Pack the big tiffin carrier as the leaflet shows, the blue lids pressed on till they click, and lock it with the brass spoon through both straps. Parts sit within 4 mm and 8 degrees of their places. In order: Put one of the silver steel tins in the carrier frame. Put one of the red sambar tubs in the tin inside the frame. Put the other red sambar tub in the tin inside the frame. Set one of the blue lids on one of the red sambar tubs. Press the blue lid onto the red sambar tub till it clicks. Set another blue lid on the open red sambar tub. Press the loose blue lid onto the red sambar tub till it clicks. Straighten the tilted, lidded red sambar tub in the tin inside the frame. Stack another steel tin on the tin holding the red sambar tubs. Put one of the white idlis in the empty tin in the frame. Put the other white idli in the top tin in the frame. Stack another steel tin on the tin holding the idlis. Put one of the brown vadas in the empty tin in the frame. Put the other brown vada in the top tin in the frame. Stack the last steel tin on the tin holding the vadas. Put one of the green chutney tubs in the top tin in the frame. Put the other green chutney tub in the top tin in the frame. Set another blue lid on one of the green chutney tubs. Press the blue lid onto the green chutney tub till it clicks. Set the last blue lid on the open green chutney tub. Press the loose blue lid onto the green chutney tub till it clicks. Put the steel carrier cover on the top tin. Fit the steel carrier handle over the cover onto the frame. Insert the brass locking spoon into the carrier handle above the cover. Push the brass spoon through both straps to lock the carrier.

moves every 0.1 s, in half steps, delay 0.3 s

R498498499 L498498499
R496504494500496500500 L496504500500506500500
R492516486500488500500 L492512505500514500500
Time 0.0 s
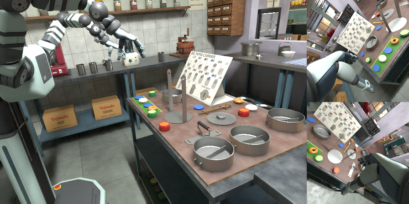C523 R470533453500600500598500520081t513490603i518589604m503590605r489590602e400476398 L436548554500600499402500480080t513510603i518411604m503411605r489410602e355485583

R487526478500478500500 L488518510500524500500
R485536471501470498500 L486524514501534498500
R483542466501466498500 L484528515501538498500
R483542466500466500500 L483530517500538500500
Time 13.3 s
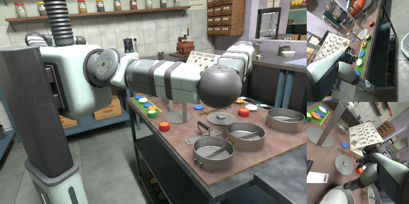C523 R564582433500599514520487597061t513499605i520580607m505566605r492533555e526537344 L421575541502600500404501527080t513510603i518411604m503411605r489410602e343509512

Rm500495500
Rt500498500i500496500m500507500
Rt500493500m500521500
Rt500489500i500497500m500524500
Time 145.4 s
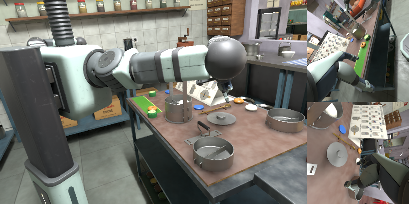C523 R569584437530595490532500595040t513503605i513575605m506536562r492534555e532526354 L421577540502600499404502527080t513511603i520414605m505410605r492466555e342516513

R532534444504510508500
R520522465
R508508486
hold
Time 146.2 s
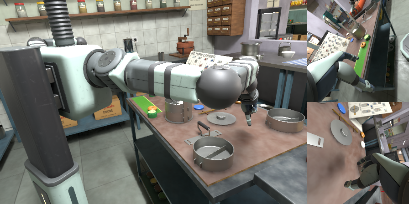C523 R582598417520597490543500590040t513503605i513575605m506536562r492534555e525536343 L421577540502600499404502527080t513511603i520414605m505410605r492466555e342516513

hold
hold
hold
B500500503
B501499514
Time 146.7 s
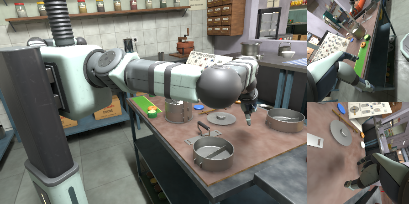C523 R582597417520597490543500590040t513503605i513575605m506536562r492534555e525536343 L421577540502600499404502527080t513511603i520414605m505410605r492466555e342516513

B503497528
B505496542
B506495553
B507495563
B507494569
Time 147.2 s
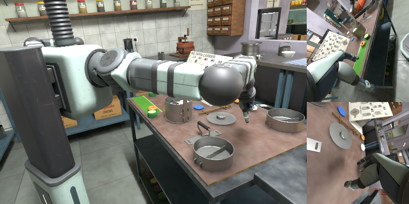C523 R582597422521597491540500591040t513503605i513575605m506536562r492534555e529536348 L417577540502600499403502524080t513511603i520414605m505410605r492466555e338516510

B507494572
B507494572
B507494567
B507495560
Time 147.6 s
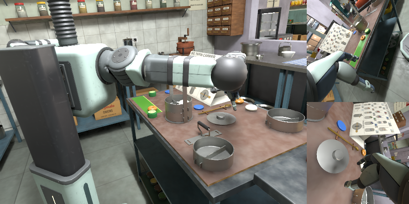C523 R579598456522597495522501598040t513503605i513575605m506536562r492534555e541536372 L395577540502600499400502505080t513511603i520414605m505410605r492466555e324516496

B506496550
B504497538
B502498525
hold
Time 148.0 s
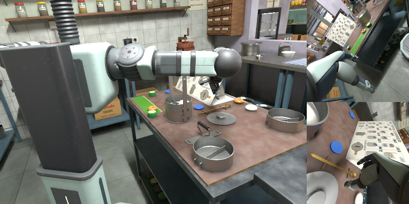C523 R569597490523597499501500600040t513503605i513575605m506536562r492534555e549536400 L371577534502600500401502484080t513511603i520414605m505410605r492466555e311516476

hold
hold
hold
hold
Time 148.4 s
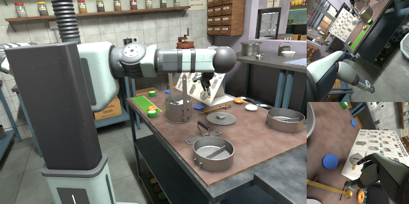C523 R563597503523597501493501600040t513503605i513575605m506536562r492534555e551536411 L363577531502600500403502476080t513511603i520414605m505410605r492466555e307516468

hold
hold
R518496486500506500500t500498500i500502500
R540496472500512500500t500496500i500505500
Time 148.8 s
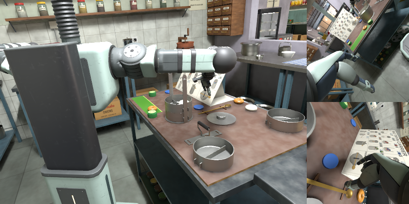C523 R564597502523597501493500600040t513503605i513575605m506536562r492534555e551536411 L363577531502600500403502476080t513511603i520414605m505410605r492466555e308516468

R562496461500516500500t500496500
R578496457500522500500
R588498460500524500500
R592502466500524500500
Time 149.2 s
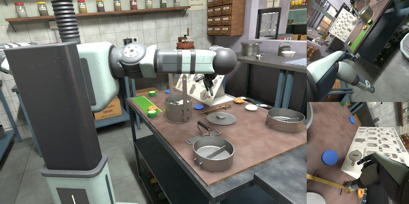C523 R568597500523597500498500600043t513501605i513577605m506536562r492534555e550538409 L363577531502600500403502477080t513511603i520414605m505410605r492466555e308516468

R592506472500524500500
R594510478500524500500
R593512479501522498500
R591516479501522498500
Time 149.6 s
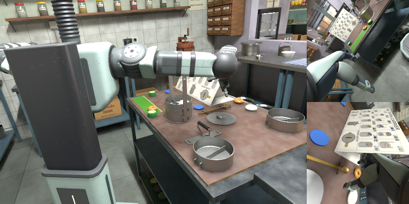C523 R584597492522598497512500599047t513499605i513580605m506536562r492534555e550539406 L363577531502600500403502476080t513511603i520414605m505410605r492466555e308516468

R580522481500520500500
R563528485500516500500
R540534491501512498500
R517536496
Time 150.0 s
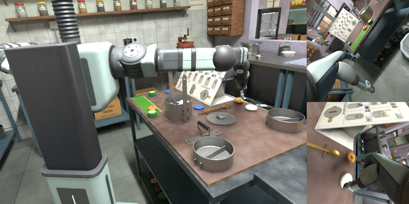C523 R608600487521598493532500595047t513499605i513580605m506536562r492534555e551534414 L363577531502600500403502476080t513511603i520414605m505410605r492466555e308516468

R504524495
hold
hold
hold
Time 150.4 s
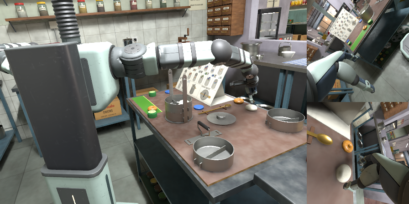C523 R618608485520598491540500592047t513499605i513580605m506536562r492534555e551532424 L363577531502600500403502477080t513511603i520414605m505410605r492466555e308516468

R497516501
R497534501
R498540499
R499536497
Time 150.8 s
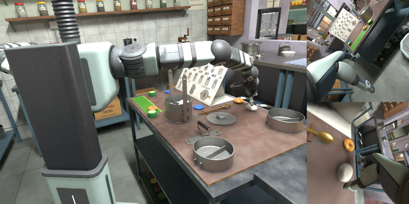C523 R618609485520597491540500592047t513499605i513580605m506536562r492534555e551532424 L363577531502600500403502477080t513511603i520414605m505410605r492466555e307516468

R497520497
R499504497
hold
Rt500501500i500498500
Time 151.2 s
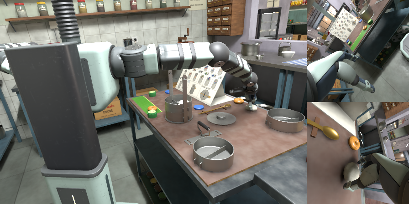C523 R618617485520598491540500592047t513499605i513580605m506536562r492534555e551535428 L363577531502600500403502476080t513511603i520414605m505410605r492466555e308516468

Rt500505500i500495500
hold
Ri500495500
Rt500504500i500495500
Rt500504500i500495500
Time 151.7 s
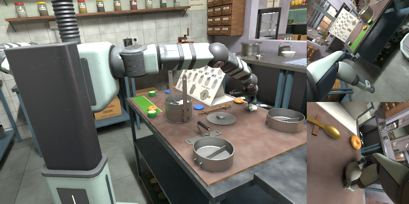C523 R618618485520598491540500592043t513501605i513577605m506536562r492534555e551535429 L363577531502600500403502476080t513511603i520414605m505410605r492466555e307516468

Ri500495500
Rt500501500i500497500
Rt500507500i501492500m500500499r500500499
Rt500513500i501487500m500500497r500500497
Rt500515499i501486499
Rt501516499i501485498m500500497
Rm500500497r500500498
Rt501515499r500500498
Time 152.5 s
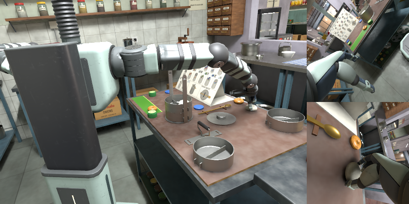C523 R618618485520598491540500592036t513505605i513571605m506536561r492534554e551535429 L363577531502600500403502477080t513511603i520414605m505410605r492466555e308516468

Rm500500497r500500498
hold
Rm500500497r500500498
R496494499
R496474499
R492450499501498498500m500501499r500501499
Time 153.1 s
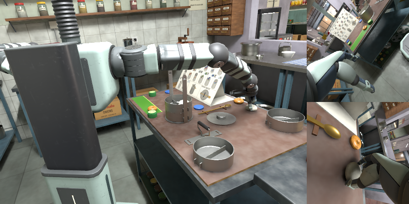C523 R618618485520598491540500592035t513506605i513570605m506536556r492534550e551535429 L363577531502600500403502477080t513511603i520414605m505410605r492466555e308516468

R470434506501492498500
R446430514500484500500
R424436521499478502500
R412444523497476501500r500501499
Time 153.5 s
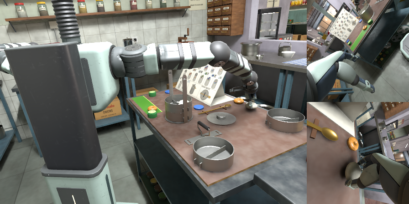C523 R618615485521597491540500592035t513506605i513570605m506536554r492534549e551533425 L363577531502600500403502477080t513511603i520414605m505410605r492466555e308516468

R410444524498476499500
R408442523500476500500
R410442524500476500500
R410442524500476500500
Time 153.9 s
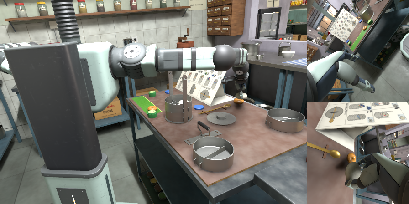C523 R602600489522597494525500597035t513506605i513570605m506537553r492535548e551535412 L363577531502600500403502476080t513511603i520414605m505410605r492466555e308516468

R410442524499478502500
R410444524499478502500
R410444524500476500500
R410446524500476500500
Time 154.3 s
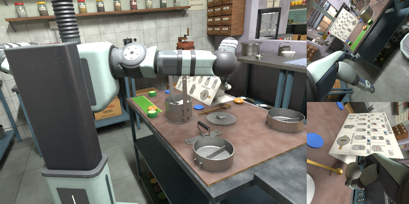C523 R583587495523597498507500600035t513506605i513570605m506537553r492536547e550538408 L363577531502600500403502476080t513511603i520414605m505410605r492466555e308516468

R410446524499476502500
R410446524499476502500
R410446524499476502500
R412446523499476502500
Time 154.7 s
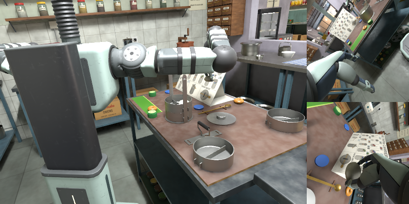C523 R563575501524597502490500599035t513506605i513570605m506537553r492536547e551535411 L363577531502600500403502477080t513511603i520414605m505410605r492466555e308516469

R429456518500480500500
R449468511500486500500
R473482505
hold
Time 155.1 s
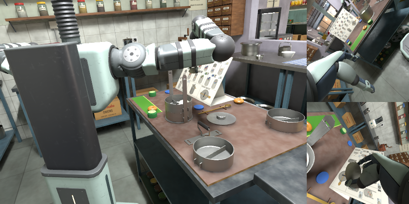C523 R544564506522597506472501596035t513506605i513570605m506537553r492536547e551526418 L363577531502600500403502477080t513511603i520414605m505410605r492466555e308516468

hold
R501498498
B499499499
B493495490
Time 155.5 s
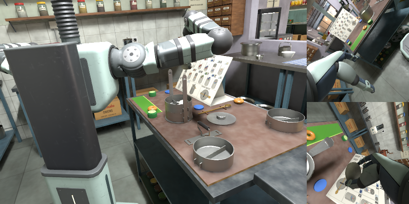C523 R537560508522597507466501594035t513506605i513570605m506537553r492536547e551522420 L363577531502600500403502477080t513511603i520414605m505410605r492466555e308516468

B482487473
B471479455
B464473445
B461471441
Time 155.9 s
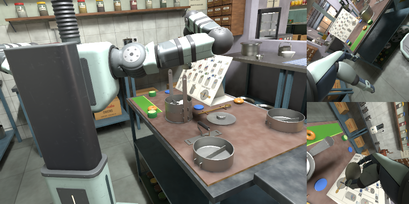C523 R537560508522597507466501594035t513506605i513570605m506537553r492536547e552522418 L363577531502600500403502477080t513511603i520414605m505410605r492466555e309516468

R501500498 B463473445
R494500504500498500500 B470479456
B482488473
B493494487
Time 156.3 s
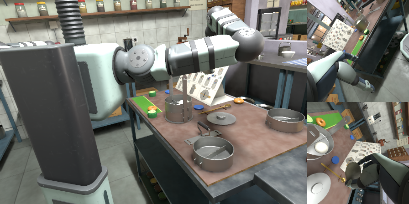C523 R560560469522597504482500598035t513506605i513570605m506537553r492536547e559522381 L393577521502600500400502493080t513511603i520414605m505410605r492466555e327516469

B494492485
B486482469
B477471453
B471464443
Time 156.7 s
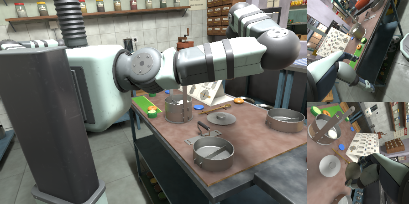C523 R570559446522597502491500600035t513506605i513570605m506537553r492536547e561522359 L407577513502600500400502502080t513511603i520414605m505410605r492466555e338516468

B469463441
B472467446
R491496512 B479476459
B488486476
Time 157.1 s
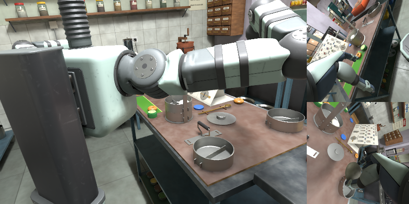C523 R583560417522597499504501600035t513506605i513570605m506537553r492536547e563523329 L431577504502600499401502515080t513511603i520414605m505410605r492466555e356516467

hold
hold
hold
hold
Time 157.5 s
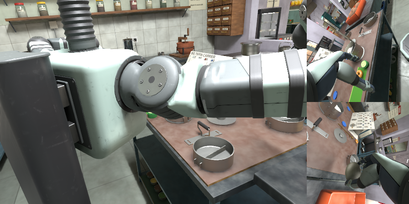C523 R593560383522598497516500599035t513506605i513570605m506537553r492536547e561522301 L453577489501600499404502528080t513511603i520414605m505410605r492466555e374516463

hold
hold
hold
hold
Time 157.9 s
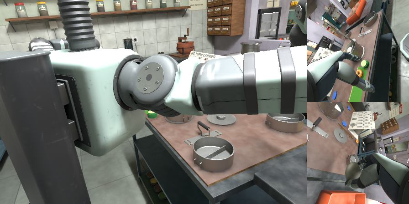C523 R593560385522597496516501599035t513506605i513570605m506537553r492536547e561522301 L452578490502600499404502528080t513511603i520414605m505410605r492466555e374516463

R479504516500498500500
R458508533500494500500
R439512548500492500500
R426516560500492500500
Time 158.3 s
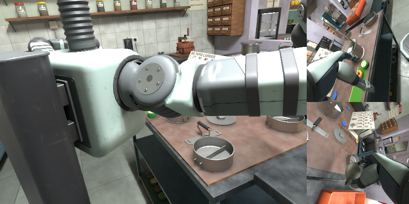C523 R593560384522597496516500599035t513506605i513570605m506537553r492536547e561522301 L452577490502600499404502528080t513511603i520414605m505410605r492466555e374516463

R420520566500490500500
R420520566500490500500
R420520566502490501500
R420518566502490501500 L499498497
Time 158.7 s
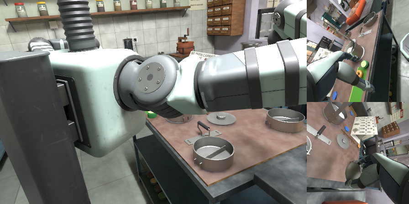C523 R583562392522597497512501599035t513506605i513570605m506537553r492536547e563517306 L452577489502600499404502528080t513511603i520414605m505410605r492466555e374516463

R422518567500488500500e508466586
R423518567500488500500
R423520567502490501500
R422518565502490501500
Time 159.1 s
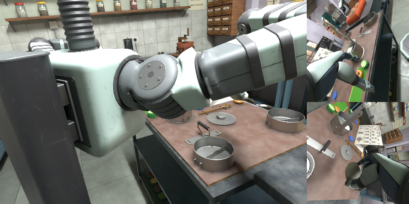C523 R563567409522597499504501600035t513506605i513570605m506537553r492536547e565508320 L452577490502600499404502528080t513511603i520414605m505410605r492466555e373516463

R420518564502490501500
R419520561500490500500e478490603
R418520559500490500500
R418522559502490501500
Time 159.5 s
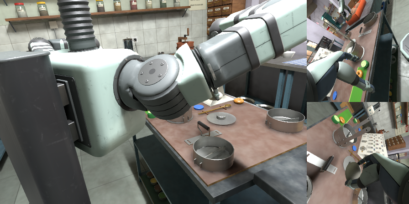C523 R546572424522597500496501600035t513506605i513570605m506537553r492536547e564501341 L452577490502600499404502528080t513511603i520414605m505410605r492466555e373516463

R422522560502490501500
R425520564500490500500
R432518573502490501500e455520586
R444518581502488501500e458530578
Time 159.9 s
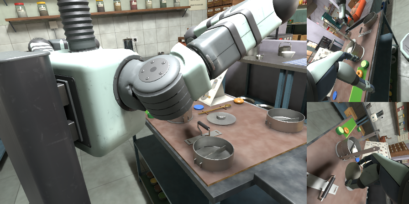C523 R528577438522597502488501599035t513506605i513570605m506537553r492536547e558499363 L452577490502600499404502528080t513511603i520414605m505410605r492466555e373516463

R461518588500488500500e457532569
R474518593502490501500
R488524588502490501500
R503530578502490501500
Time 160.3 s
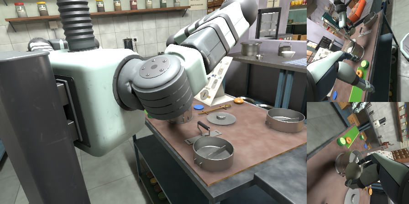C523 R514581453522598504481501598035t513506605i513570605m506537553r492536547e548502382 L452577490502600499404502528080t513511603i520414605m505410605r492466555e373516463

R514534554
R517532528
R514518509
R504504500
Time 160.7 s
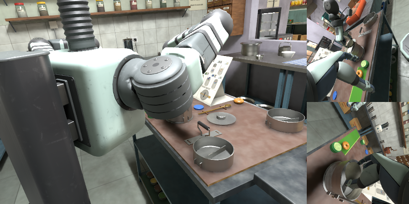C523 R510587475521598505472501596035t513506605i513570605m506537553r492536547e539510394 L452577490502600499404502528080t513511603i520414605m505410605r492466555e373516463

hold
hold
hold
hold
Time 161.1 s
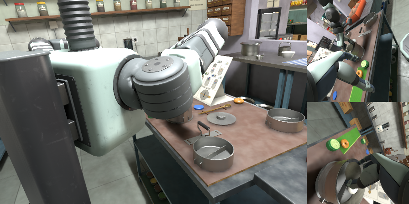C523 R512592479521598506472500596035t513506605i513570605m506537553r492536547e537514396 L452577490502600499404502528080t513511603i520414605m505410605r492466555e373516463

R504498495
hold
R502498494
hold
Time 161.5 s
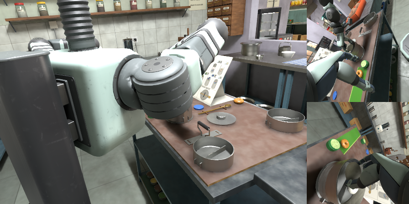C523 R512592479521598506472500596035t513506605i513570605m506537553r492536547e537514396 L452577490502600499404502528080t513511603i520414605m505410605r492466555e373516463

hold
R500514496501498498500
R500528496
R500534496
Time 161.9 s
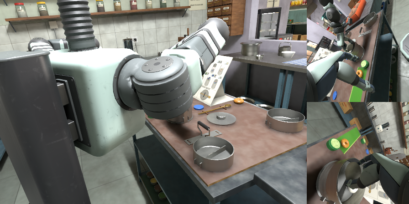C523 R512592479521598506472500596035t513506605i513570605m506537553r492536547e538514396 L452577490502600499404502528080t513511603i520414605m505410605r492466555e373516463

R501532498
R499532497
R500528496
R500516496
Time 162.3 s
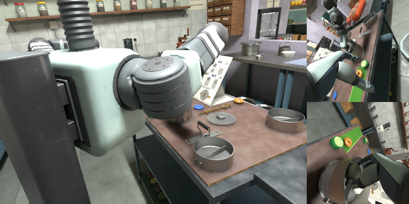C523 R512597479522597506471500596035t513506605i513570605m506537553r492536547e538516397 L452577490502600499404502528080t513511603i520414605m505410605r492466555e373516463

hold
hold
Rt501511500i500489500
Rt500504500i500496500
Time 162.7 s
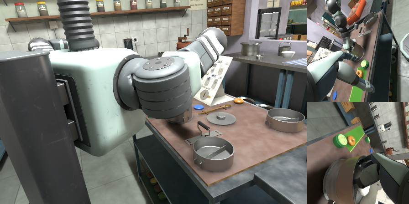C523 R512603478522597507471500596036t513506605i513570605m506537553r492536547e538520397 L452577490502600499404502528080t513511603i520414605m505410605r492466555e373516463

Rt500499500i501500500
Ri501500500
Rt500499500i500501500
Rt500499500
Rt500497500i500503500
